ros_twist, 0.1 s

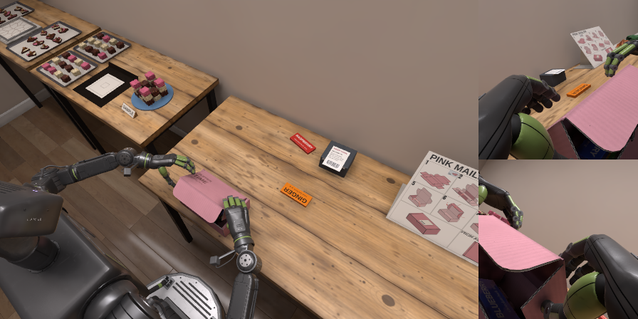R 448 -100 937, 42 67 -62, 44 45 78, 40, tips 15 20 124, 21 76 125, 4 73 125, -13 69 122, -27 71 109. L 441 117 956, 10 -65 -75, -73 47 -50, 84, tips 15 4 124, 21 -96 126, 4 -94 125, -13 -94 122, -28 -93 108. Base. Camera 154 -470 1842, 43 42 -80, 62 -78 -8

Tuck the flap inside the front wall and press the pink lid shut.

right_twist: {linear: {x: 0.000, y: 0.000, z: 0.000}, angular: {x: 0.00, y: 0.00, z: 0.00}}
right_gripper: {position: 0.039}
right_thumb: {thumb_x: 0.000, thumb_y: 0.000, thumb_z: 0.000}
right_index: {index_x: 0.000, index_y: 0.000, index_z: 0.000}
right_middle: {middle_x: 0.000, middle_y: 0.000, middle_z: 0.000}
right_ring: {ring_x: 0.000, ring_y: 0.000, ring_z: 0.000}
right_little: {little_x: 0.000, little_y: 0.000, little_z: 0.000}
left_twist: {linear: {x: -0.010, y: -0.013, z: 0.026}, angular: {x: -0.01, y: 0.72, z: -0.01}}
left_gripper: {position: 0.084}
left_thumb: {thumb_x: -0.001, thumb_y: -0.013, thumb_z: 0.001}
left_index: {index_x: 0.000, index_y: 0.000, index_z: 0.000}
left_middle: {middle_x: 0.000, middle_y: 0.000, middle_z: 0.000}
left_ring: {ring_x: 0.000, ring_y: 0.000, ring_z: 0.000}
left_little: {little_x: 0.000, little_y: -0.017, little_z: -0.008}
cmd_vel: {linear: {x: 0.000, y: 0.000}, angular: {z: 0.00}}
